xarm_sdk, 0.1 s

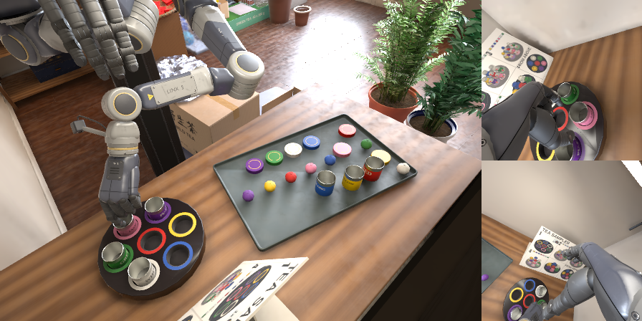R 532 -71 469, 0 0 -100, 100 0 0, 96, tips 15 -12 123, 21 106 124, 4 106 125, -13 107 122, -28 104 102. L 472 -177 96, 2 -1 -100, -79 61 -2, 34, tips 15 -13 124, 14 -80 125, 6 -44 69, -10 -41 61, -22 -40 56. Base. Camera 934 -98 624, -62 29 -73, 49 87 -8
right.set_servo_cartesian([532.1, -71.3, 469.0, -179.9, 0.0, 90.0])
right.set_gripper_position(850)
right.move_thumb(14.9, -12.0, 123.1)
right.move_index(21.1, 105.6, 124.2)
right.move_middle(3.9, 106.3, 125.3)
right.move_ring(-12.5, 106.7, 121.6)
right.move_little(-28.1, 104.4, 102.2)
left.set_servo_cartesian([471.5, -176.7, 95.5, -178.6, 0.1, -127.5])
left.set_gripper_position(303)
left.move_thumb(14.6, -13.1, 124.2)
left.move_index(14.4, -80.3, 125.3)
left.move_middle(6.4, -44.2, 68.9)
left.move_ring(-10.4, -41.1, 61.3)
left.move_little(-21.7, -39.8, 55.5)
base.move(0.0, 0.0, 0.0)

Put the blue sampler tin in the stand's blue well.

right.set_servo_cartesian([532.5, -70.4, 469.3, -179.9, 0.1, 90.0])
left.set_servo_cartesian([485.8, -130.9, 106.0, -178.7, -0.2, -123.7])
left.set_gripper_position(335)
left.move_thumb(15.2, -10.3, 124.2)
left.move_index(15.4, -83.2, 125.3)
left.move_middle(6.4, -43.9, 72.9)
left.move_ring(-10.4, -41.2, 64.1)
left.move_little(-20.9, -39.4, 57.4)
base.move(-0.1, -0.1, 0.0)
